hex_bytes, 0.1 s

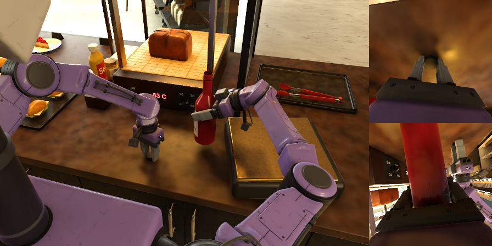R 49 561 761, -80 49 35, -40 0 -91, 78. L -127 712 700, 0 100 0, -84 0 55, 33. Camera 728, -1 63 78, 100 1 0

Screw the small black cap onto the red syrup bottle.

8008008008008008004837FD80C7748008057E3BC4
